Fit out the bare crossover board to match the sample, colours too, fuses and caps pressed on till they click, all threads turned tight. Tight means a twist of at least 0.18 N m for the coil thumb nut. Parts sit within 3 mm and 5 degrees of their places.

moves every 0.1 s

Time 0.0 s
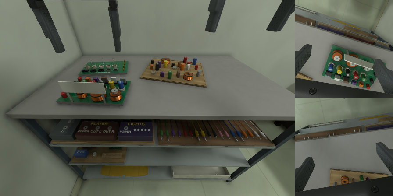C538 R544508309500600500400500493110e594475262 L470518314500600500400500494110e416476267 E496539

hold
R500498500 L500498500
R500491500e500491500 L500491500e500491500
R500483500e500482500 L500483500e500482500
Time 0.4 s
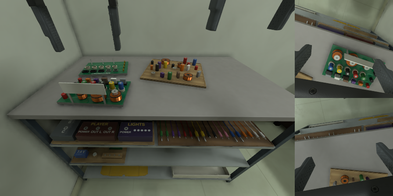C538 R544507309500600500400500493110e594476262 L470517314500600500400500494110e416477267 E496539

R500477500e500478500 L500477500e500478500
R500474500e498478500 L500474500e501478500
R500475500e498478500 L500475500e501479500
R500479500e500480500 L500480500e500480500
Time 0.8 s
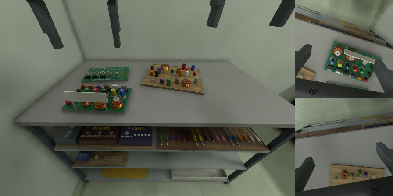C538 R544506309500600500400500493110e594476262 L470516314500600500400500494110e417477267 E496539

R500481500e500480500 L500481500e500480500
R500481500e500480500 L500480500e500480500
R500482500e501480500 L500482500e500480500
R500488500e503482500 L500488500e498482501
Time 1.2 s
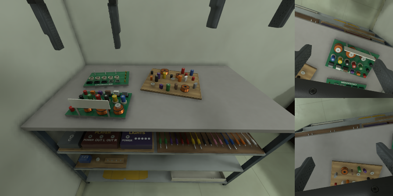C538 R544507309500600500400500493110e594476262 L470517314500600500400500494110e417477267 E496539

hold
hold
hold
R500498500
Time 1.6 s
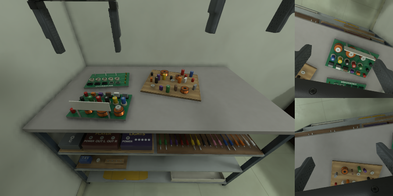C538 R544508309500600500400500493110e595475262 L470518314500600500400500494110e416476267 E496539

hold
hold
B501500496
B502500489
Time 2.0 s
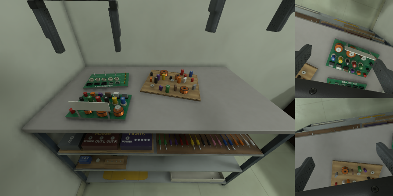C538 R544508309500600500400500493110e594475263 L470518314500600500400500494110e416476267 E496539

B503500482
B504500476
B505500470
B506500464
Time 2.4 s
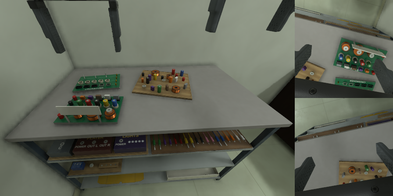C538 R544508309500600500400500493110e594475263 L470518314500600500400500494110e416476266 E496539

R501500500 L501500500 B507500458
B509499453
B510499447
L501500501 B510499442
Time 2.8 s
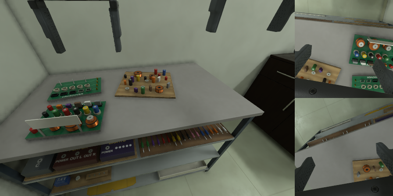C538 R544508309500600500400500493110e594475264 L470518314500600500400500494110e415476265 E496539

B510500437
R500500499 B511500433
B512499429
B513499426
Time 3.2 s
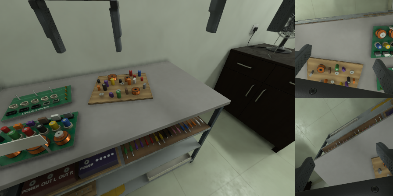C538 R544508309500600500400500493110e594475264 L471518314500600500400500494110e415476264 E496539

R501500500 B514499423
B514499421
B514499419
B514499417
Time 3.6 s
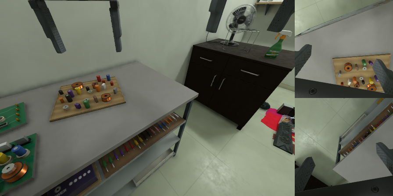C538 R544508309500600500400500493110e593475264 L470518314500600500400500494110e415476264 E496539

B515499416
B515499416
B514499416
B514499417
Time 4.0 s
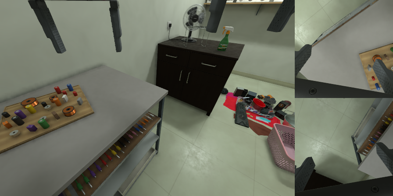C538 R544508309500600500400500493110e593475264 L470518314500600500400500494110e415476264 E496539

B514499418
B514499420
B514499422
B513499424
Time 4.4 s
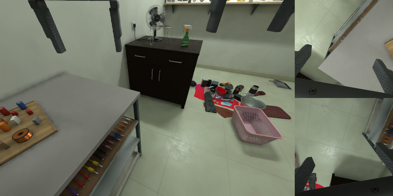C538 R544508309500600500400500493110e594475264 L470518314500600500400500494110e415476264 E496539

B513499427
B512499431
B511499436
B510499440
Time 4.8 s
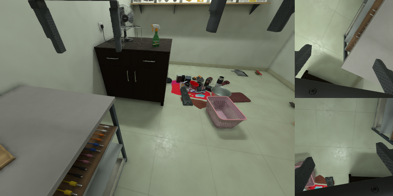C538 R544508309500600500400500493110e594475264 L470518314500600500400500494110e416476265 E496539

B510500444
B509500449
B508500455
B507500461
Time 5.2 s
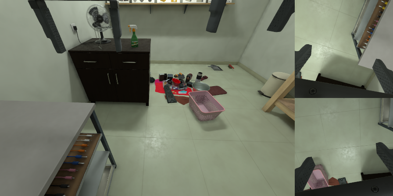C538 R544508309500600500400500493110e594475263 L470518314500600500400500494110e416476266 E496539

B506500467
R499500500 L499500500 B504500474
B503500480
B502500486
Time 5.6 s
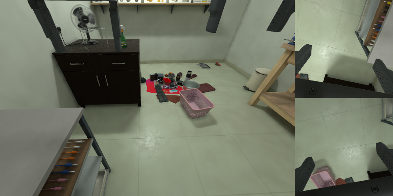C538 R544508309500600500400500493110e594475263 L470518314500600500400500494110e416476267 E496539

R499500501 L499500500 B502500493
B497500497
B486500496
B471500491
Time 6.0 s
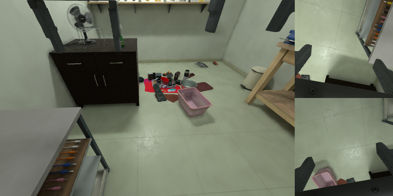C539 R544508309500600500400500493110e594475264 L470518314500600499400500494110e416476268 E496539

B457500487
B448500484
B443501483
B442501482
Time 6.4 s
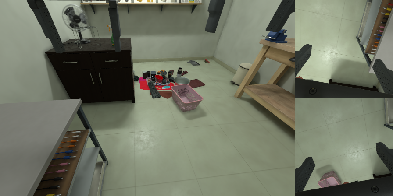C538 R544508309500600500400500493110e594475266 L470518314500600500400500494110e416476270 E496539

B446501484
B455501486
B468501490
B482500494
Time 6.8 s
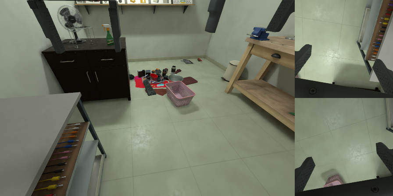C538 R544508309500600500400500493110e594475264 L470518314500600500400500494110e416476268 E496539

B495500501
B500500514
B500500530
L499500499 B498500544
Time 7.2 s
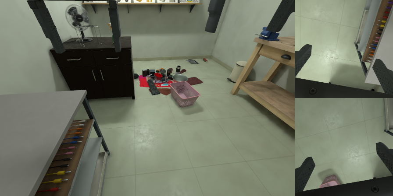C538 R544508309500600500400500493110e595475261 L470518314500600500400500494110e417476269 E496539

R499499499 L499499498 B497500556
B496500565
R499500500 L499500500 B496499569
B496499569
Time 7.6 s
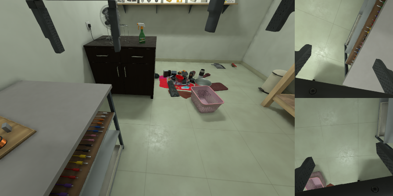C538 R544508309500600500400500493110e595475260 L470518313500600500400500494110e417476269 E496539

R500500500 B497500565
B497500557
B498500545
B498500531
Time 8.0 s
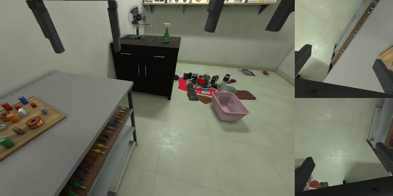C538 R544508309500600500400500493110e595475261 L470518313500600500400500494110e417476268 E496539

B499500515
R502500500 L501500500
hold
hold
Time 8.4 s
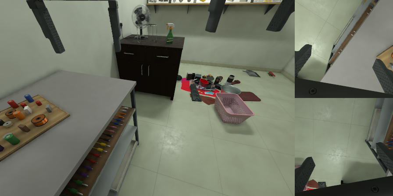C538 R544508309500600500400500493110e594475262 L470518313500600500400500494110e416476267 E496539

R499500499
hold
R500500500
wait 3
E509499
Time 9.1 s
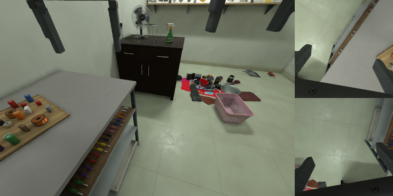C538 R544508309500600500400500493110e594475262 L470518313500600500400500494110e416476267 E496539

E531498
E562496
E594494
E622492
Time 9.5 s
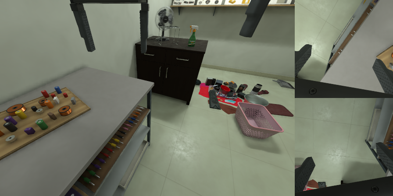C538 R560508297500600500401500515110e600475241 L489518318500600500401500515110e427477284 E508538

E641490
E651490
E650490
E640490
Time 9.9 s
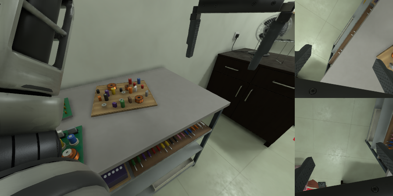C535 R590509248500600500429500570110e589476179 L545519306500600500429500571110e474478316 E544535

E619492
E591494
E556496
hold
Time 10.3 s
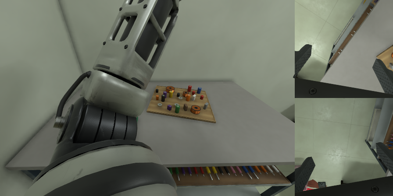C533 R590510207500600500466500594110e559477146 L574520279500600500467500594110e515478318 E570534

hold
hold
hold
hold
hold
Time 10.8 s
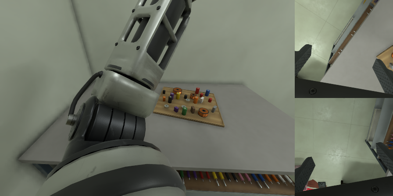C533 R590510204500600500470500595110e557477144 L576520277500600500470500595110e518478318 E572533

L500503504500497500464
L500508511500492500500
L499519525500482499500
L498529539501472498500
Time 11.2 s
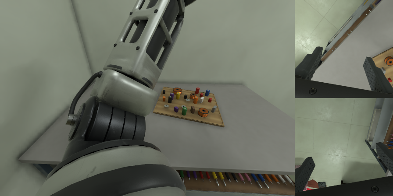C533 R590510204500600500470500595110e556477144 L576526284501600500452500588074e516480322 E572533

L498535548501466498500e481510524
L498538552501463499500e484518528
L498540554501461499500e487525530
L498541554502461499500e489530530
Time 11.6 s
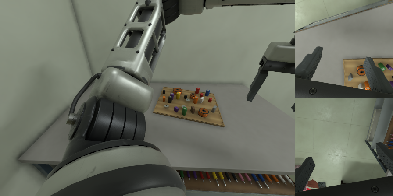C533 R590510204500600500470500595110e556477143 L576543307502600503412500548074e509488334 E572533

L498540554502461499500e491533528
L498539554502461499500e493535525
L497540554503461500500e493536522
L497540554503461500500e494532517
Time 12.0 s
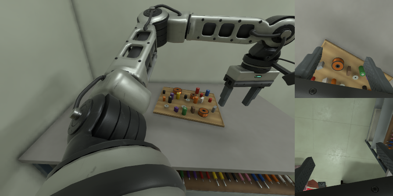C533 R590510204500600500470500595110e556477143 L575561331499600506400500490074e506503345 E572533

L497540554502461500500e495530514
L497539553502461501500e498526510
L497538549502464501500e502521506
L498534543502468501500e504519504
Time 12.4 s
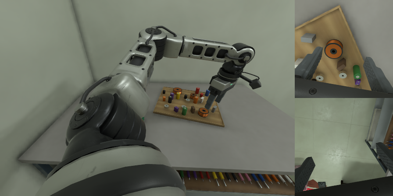C533 R590510204500600500470500595110e556477143 L574576351494600507418499443074e505514350 E572533

L499524530502478500500e504515503
L500514516501489500500
L500505505500496500500
hold
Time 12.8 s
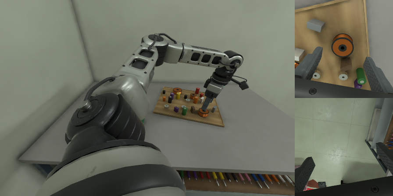C533 R590510204500600500470500595110e556477144 L573583360492599507432499426074e506519351 E572533

hold
hold
L500503500500500500488
L500507501
L500516502
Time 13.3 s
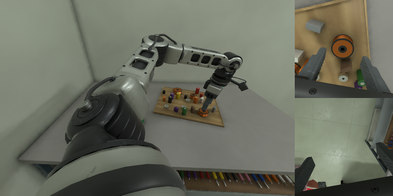C533 R590510204500600500470500595110e557477144 L573585360492599507432500426062e506519351 E572533

L500524503
L500525502
L500522501
L500514500
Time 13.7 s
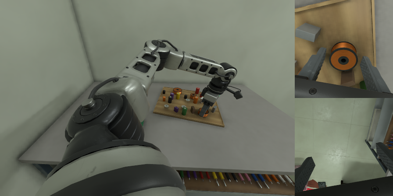C533 R590510204500600500470500595110e556477144 L573596361492599507432499426062e508523351 E572533

L500507500
hold
hold
hold
L500500500500500499460
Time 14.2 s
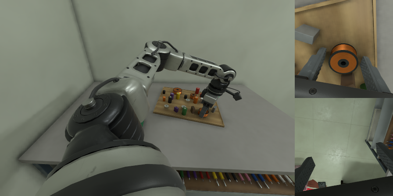C533 R590510204500600500470500595110e556477144 L573597361492599507432500426062e508524351 E572533

L500500500500500499460
L500500500500500500460
L500500500500500500490
L500495500500500500490
L500487500500500500490
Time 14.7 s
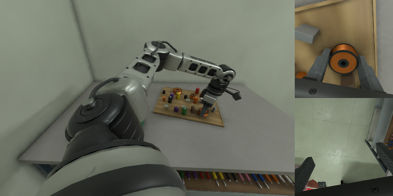C533 R590510204500600500470500595110e556477143 L573596361493599507432500426048e507523351 E572533

L500476500
L499465500
L491466503e487488501
L478476507500498500500e477493504
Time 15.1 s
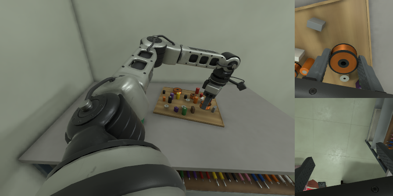C533 R590510204500600500470500595110e556477144 L571584361493600507432500426048e504520351 E572533

L463488513500497501500e465503507
L449496519500496501500e452513508
L441499522500496500500e443518505
L439499522500496500500
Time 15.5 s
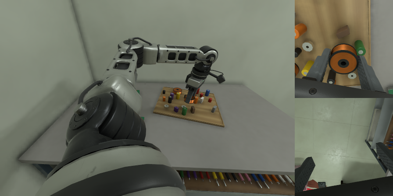C533 R590510204500600500470500595110e557477143 L551580369493600507436500423048e484524354 E572533

L439499521500495501500
L439500522500495501500
L439500523500496501500
L438500523500496501500e462529485
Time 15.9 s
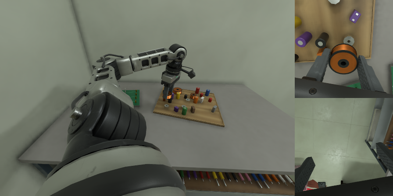C533 R590510204500600500470500595110e557477144 L525580379492600506442500419048e462539351 E572533

L438500522500495501500e463521482
L437500522501495501500e465511481
L438499523501495501500e468499482
L438498524500495501500e470490482
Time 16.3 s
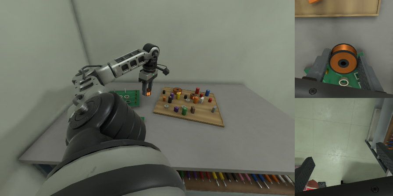C533 R590510204500600500470500595110e557477143 L498581388492600505448500415048e447545343 E572533

L438498523500496501500e473483483
L438499523501496501500e476477484
L439498523501496500500e482481487
L439498523501496500500e489493491
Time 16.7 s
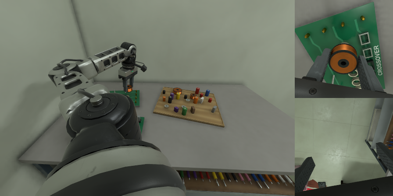C533 R590510204500600500470500595110e557477143 L471581398491600505453500412048e436537336 E572533

L439499523501495500500
L439499523500495500500
L441499522500496501500
L446500520501496501500
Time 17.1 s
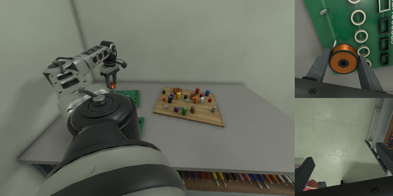C533 R590510204500600500470500595110e557477143 L444581408491600504460500409048e436535336 E572533

L459501516e512499510
L476501510500499501500
L490500505500499501500
hold
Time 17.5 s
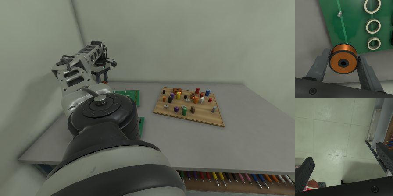C533 R590510204500600500470500595110e556477143 L432581413491599504462500407048e440534339 E572533

hold
hold
hold
L499500498
L498500497
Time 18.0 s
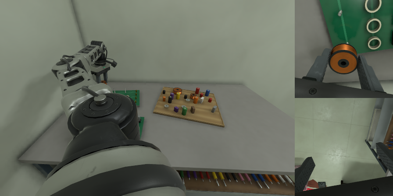C533 R590510204500600500470500595110e556477143 L432581413490599504462500407048e439534339 E572533

L497502496
L498506496
L499511498
L500514499
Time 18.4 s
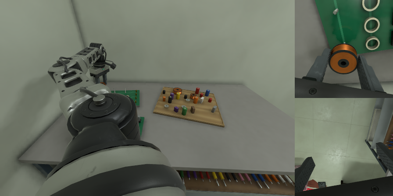C533 R590510204500600500470500595110e557477143 L431583412490599504463500407048e437536337 E572533

L500513500
L500509500
L501505500
L501502500
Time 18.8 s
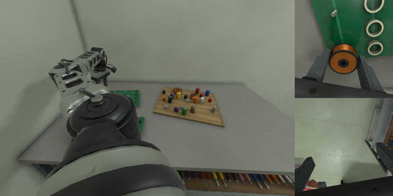C533 R590510204500600500470500595110e557477143 L431589411490599504463500407048e437537337 E572533

L500500500
hold
hold
L500504500
L500509500
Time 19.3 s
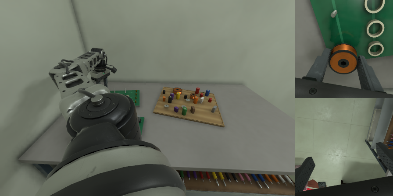C533 R590510204500600500470500595110e557477143 L431590412490599504463500407048e437537337 E572533

L500512500
L500513500
L500509500
L500505500500500500512
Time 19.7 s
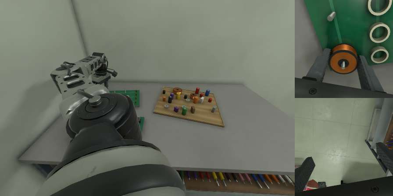C533 R590510204500600500470500595110e557477143 L431595412490599504463500407048e437539337 E572533

hold
hold
hold
L500500499
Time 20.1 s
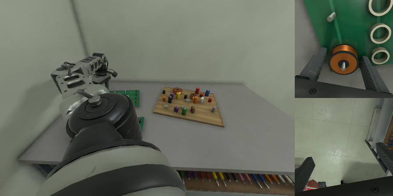C533 R590510204500600500470500595110e557477144 L431595412490599504463500407060e438539337 E572533

hold
L500500500
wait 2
L500492500
L500483500
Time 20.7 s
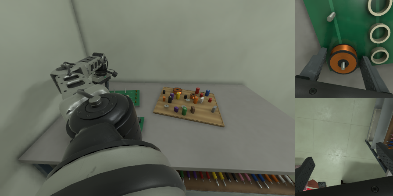C533 R590510204500600500470500595110e557477143 L431594411490599504463500407060e437539337 E572533

L501474500e500495500
L503471499500498500481
L513478495500491499500
L526488490500483499500
